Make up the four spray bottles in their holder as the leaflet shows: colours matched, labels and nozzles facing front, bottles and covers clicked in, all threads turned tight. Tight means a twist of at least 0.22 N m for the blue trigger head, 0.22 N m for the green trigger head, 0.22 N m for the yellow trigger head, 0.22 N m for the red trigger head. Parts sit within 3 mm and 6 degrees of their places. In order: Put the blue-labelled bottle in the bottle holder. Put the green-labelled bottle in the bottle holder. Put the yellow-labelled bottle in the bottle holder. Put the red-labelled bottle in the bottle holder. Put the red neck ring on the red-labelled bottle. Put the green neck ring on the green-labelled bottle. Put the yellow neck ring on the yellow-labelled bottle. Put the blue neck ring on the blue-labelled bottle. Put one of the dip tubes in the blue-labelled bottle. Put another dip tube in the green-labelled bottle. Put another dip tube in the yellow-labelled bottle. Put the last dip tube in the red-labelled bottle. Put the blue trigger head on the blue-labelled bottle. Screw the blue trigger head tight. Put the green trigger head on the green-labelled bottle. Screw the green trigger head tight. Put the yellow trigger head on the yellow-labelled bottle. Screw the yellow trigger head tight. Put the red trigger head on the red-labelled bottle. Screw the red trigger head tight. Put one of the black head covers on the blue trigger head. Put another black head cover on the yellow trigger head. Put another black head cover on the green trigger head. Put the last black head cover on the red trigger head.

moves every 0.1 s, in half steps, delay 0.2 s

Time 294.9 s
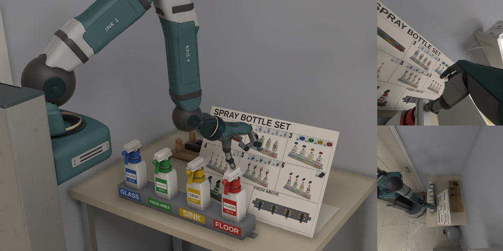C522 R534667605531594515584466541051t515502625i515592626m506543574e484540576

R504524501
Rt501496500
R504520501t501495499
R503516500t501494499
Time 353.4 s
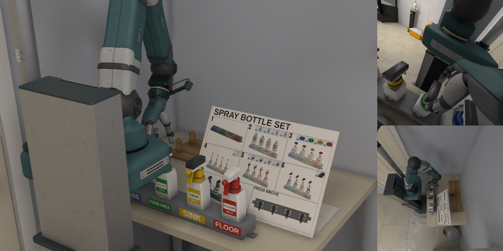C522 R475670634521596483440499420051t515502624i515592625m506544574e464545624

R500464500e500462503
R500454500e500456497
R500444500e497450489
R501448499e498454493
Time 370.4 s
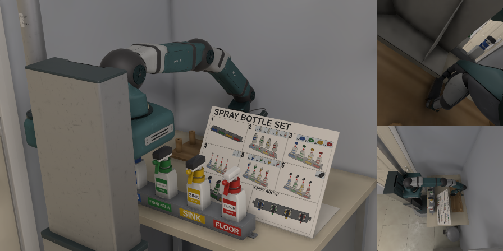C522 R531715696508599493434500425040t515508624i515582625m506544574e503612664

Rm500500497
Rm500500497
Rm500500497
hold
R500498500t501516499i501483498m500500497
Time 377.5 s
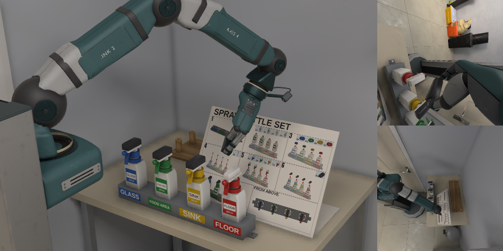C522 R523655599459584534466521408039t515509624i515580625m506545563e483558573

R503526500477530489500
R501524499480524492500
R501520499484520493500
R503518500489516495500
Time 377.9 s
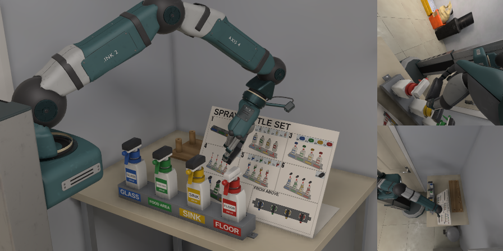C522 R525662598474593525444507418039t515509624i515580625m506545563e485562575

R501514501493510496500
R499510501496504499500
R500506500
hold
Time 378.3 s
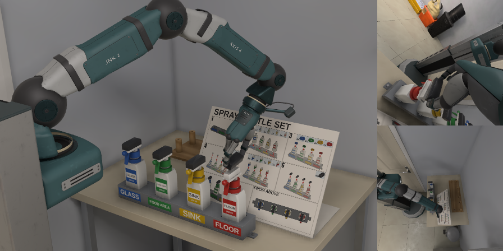C522 R525666598480596519435501424039t515509624i515580625m506545563e486566576

hold
hold
hold
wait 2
R499506499499498504500
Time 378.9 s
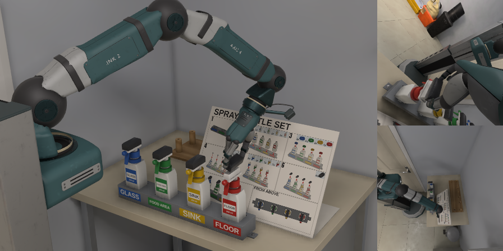C522 R525667598480596519434501425039t515509624i515580625m506545563e486566577

R500514497497498509500
R500518497499498507500
R501516499
R500514500
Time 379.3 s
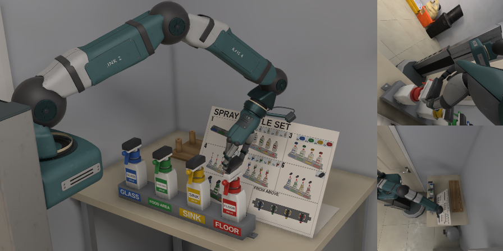C522 R525668598476595518435498424039t515509624i515580625m506545563e487569577

R497512500
R497512503
R496512504500498500500
R496510504
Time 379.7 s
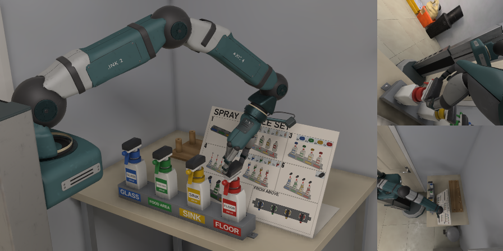C522 R525671597475595518435498424038t515509624i515580625m506545563e488571577

R497510503
R499514501
R500518500
R500522500
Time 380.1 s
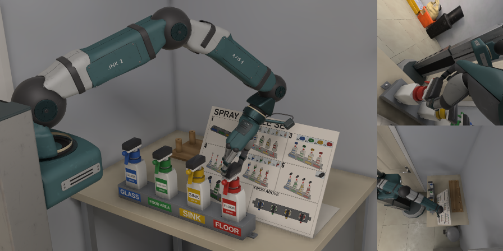C522 R524673598475595518436498423038t516510624i515581625m506545563e488572578

R499526501
R500518500
R500514500
hold
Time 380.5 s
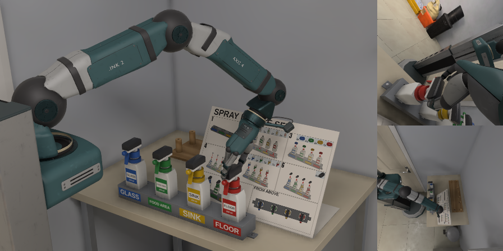C522 R524675598475595517436497423038t514510624i515581625m506545563e489574578

hold
hold
hold
R500508500t502509500i501490499
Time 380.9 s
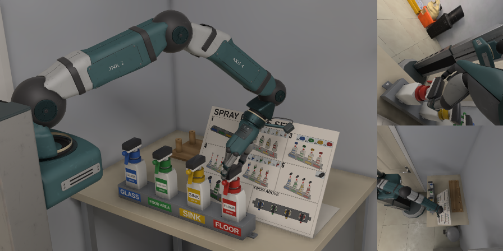C522 R524675598475595518436498423038t513510624i514581625m506545563e489574578

R500504500t500501500i500500501
R500500503t500498500i500502500
R499498501t500496500i500504500
R500498500t500491500i500509500m500499503
R500494500t501492500i500509500m500499507
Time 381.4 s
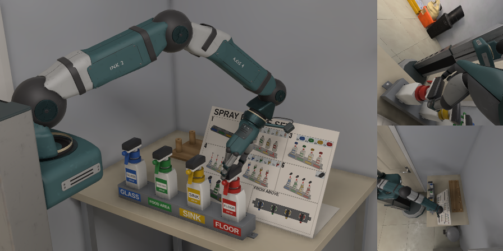C522 R524675598475595518436498423040t513509624i514583626m506545563e489574578

R500478500t502496500i501505500m500498508
R499460499t502495500i501506500m500499507
R490442493499500501500t501493500i501507500m500500505
R481430488499500504500
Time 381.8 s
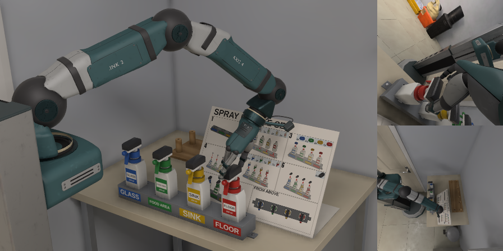C522 R524673598475595518436498423052t514501624i514592625m506543568e488572578

R473432485499500504500m500501502
R471442484
R473452485m500500501
R478462488500500500500
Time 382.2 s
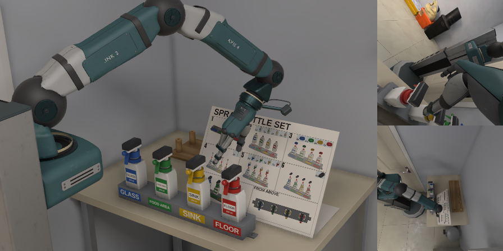C522 R521660596474595517436496423062t515494624i515599625m506543573e484562576

R486480492501500499500
R491496495
hold
hold
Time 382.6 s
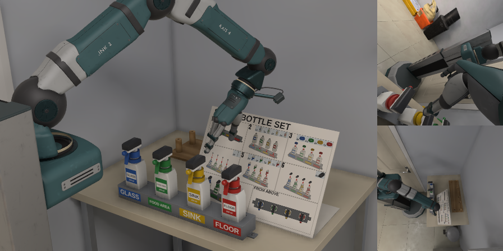C522 R516652594475595517436497423062t515494624i515599625m506544574e480553573

hold
hold
hold
hold
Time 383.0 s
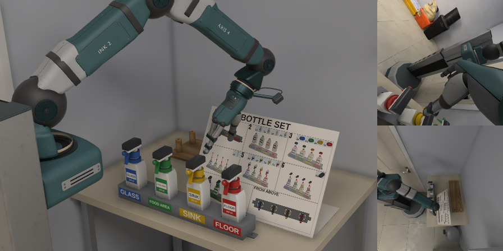C522 R515652593475595517436497423062t515494624i515599625m506543574e479553573

hold
hold
hold
hold
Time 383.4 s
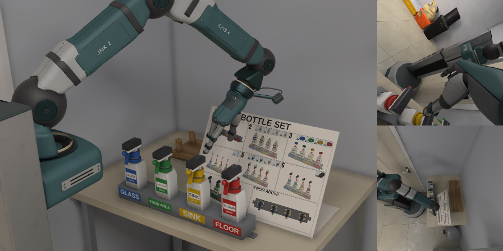C522 R515652594475595517436497423062t515494624i515599625m506543574e479553573

hold
hold
hold
hold
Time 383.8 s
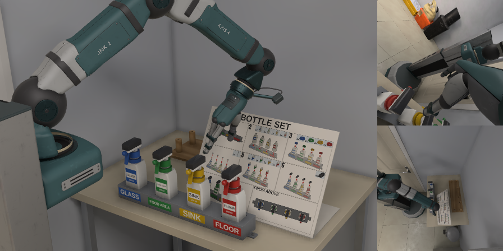C522 R515652594475595517436497423062t515494624i515599625m506543574e479553573

done
